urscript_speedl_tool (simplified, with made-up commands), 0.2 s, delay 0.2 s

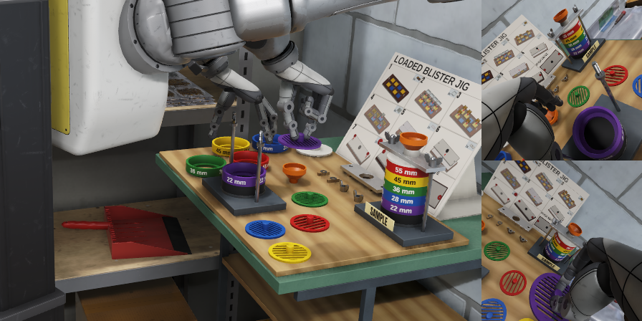R 136 449 1388, 0 100 0, 92 0 40, 1, tips 16 37 133, 17 61 135, 7 48 68, -11 46 60. L 31 543 1634, 0 100 0, -100 0 -3, 104, tips 9 10 133, 25 -111 135, 7 -113 135, -11 -112 131. Base. Camera 685, 2 34 94, 100 -6 0

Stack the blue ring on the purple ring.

right: speedl(in_tool([0.222, -0.001, -0.045, 0.00, 0.00, -0.02]), a=5)
right: rq_move(254)
right: set_thumb([0.000, 0.000, 0.000])
right: set_index([0.000, 0.000, 0.000])
right: set_middle([0.000, 0.000, 0.000])
right: set_ring([0.000, 0.000, 0.000])
left: speedl(in_tool([-0.207, -0.001, 0.032, 0.00, -0.02, -0.68]), a=5)
left: rq_move(0)
left: set_thumb([0.000, 0.000, 0.000])
left: set_index([0.000, 0.000, 0.000])
left: set_middle([0.000, 0.000, 0.000])
left: set_ring([0.000, 0.000, 0.000])
set_base([0.000, 0.000, 0.00])
